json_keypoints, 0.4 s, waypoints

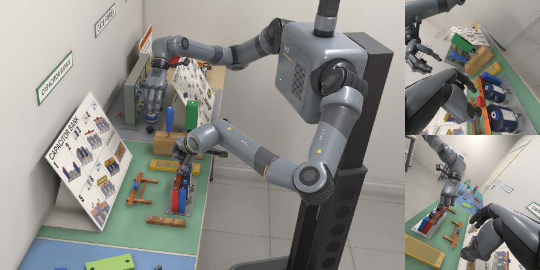R 527 -190 244, 9 19 -98, 42 88 21, 59, tips 17 9 124, 27 84 125, 6 84 125, -13 40 66. L 484 8 129, 30 -12 -95, 9 99 -10, 20, tips 17 -21 123, 26 -72 125, 6 -44 71, -13 -41 64. Base. Camera 799 1281 1056, -25 -82 -52, -97 25 6
{"right": {"points": [516.8, -213.1, 361.5, 510.9, -224.7, 235.9, 543.9, -155.3, 252.5], "thumb": [16.7, 9.0, 123.9], "index": [27.0, 84.2, 125.1], "middle": [5.6, 84.0, 124.7], "ring": [-13.1, 40.5, 66.2]}, "left": {"points": [448.7, 22.1, 242.6, 486.2, 27.8, 127.0, 482.4, -12.2, 130.9], "thumb": [16.7, -21.1, 123.4], "index": [25.8, -71.5, 124.8], "middle": [5.6, -44.3, 70.9], "ring": [-13.2, -40.5, 63.6]}, "base": [0.0, 0.0, 0.000]}

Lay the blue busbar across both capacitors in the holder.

{"right": {"points": [516.7, -212.9, 361.0, 510.7, -224.7, 235.4, 543.9, -155.1, 252.0], "thumb": [16.6, 8.2, 123.4], "index": [27.2, 84.6, 125.1], "middle": [5.6, 84.1, 124.8], "ring": [-13.3, 40.3, 66.1]}, "left": {"points": [502.6, 2.3, 273.2, 540.0, 8.4, 157.4, 536.1, -32.2, 161.3], "thumb": [16.8, -20.7, 123.4], "index": [26.2, -71.7, 124.8], "middle": [5.6, -43.9, 74.3], "ring": [-13.2, -40.4, 66.3]}}
